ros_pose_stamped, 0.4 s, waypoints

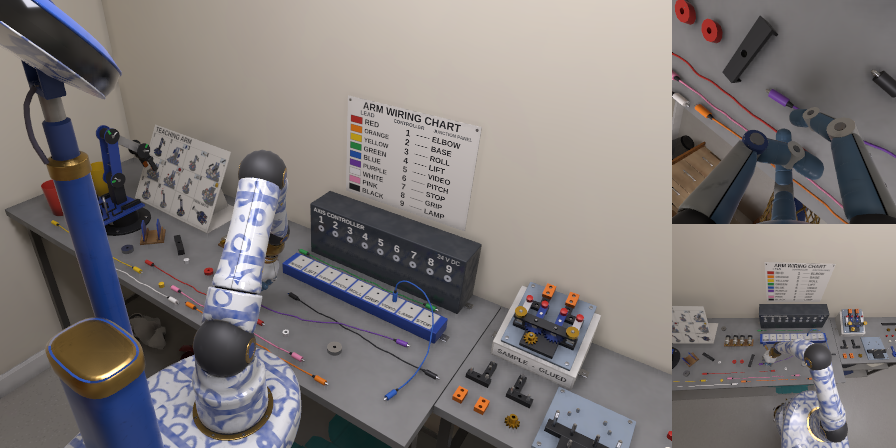R 432 326 867, -1 37 -93, 5 -93 -37, 23, tips 0 28 102, 13 8 146, -14 7 146. Base. Camera -380 -597 1841, 67 52 -53, 62 -79 1
pose: {position: {x: 0.4316, y: 0.3257, z: 0.8669}, orientation: {x: -0.981, y: -0.026, z: 0.000, w: 0.190}}
gripper: {position: 0.0234}
thumb: {thumb_x: 0.0000, thumb_y: 0.0283, thumb_z: 0.1024}
index: {index_x: 0.0132, index_y: 0.0078, index_z: 0.1464}
middle: {middle_x: -0.0136, middle_y: 0.0075, middle_z: 0.1463}
base: {forward: 0.0000, left: 0.0000, turn_left: 0.000}

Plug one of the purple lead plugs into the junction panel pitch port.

pose: {position: {x: 0.4342, y: 0.3425, z: 0.8121}, orientation: {x: -0.981, y: -0.052, z: 0.013, w: 0.188}}
thumb: {thumb_x: 0.0000, thumb_y: 0.0282, thumb_z: 0.1029}
index: {index_x: 0.0138, index_y: 0.0078, index_z: 0.1466}
middle: {middle_x: -0.0138, middle_y: 0.0072, middle_z: 0.1457}
base: {forward: 0.0001, left: -0.0001, turn_left: 0.000}
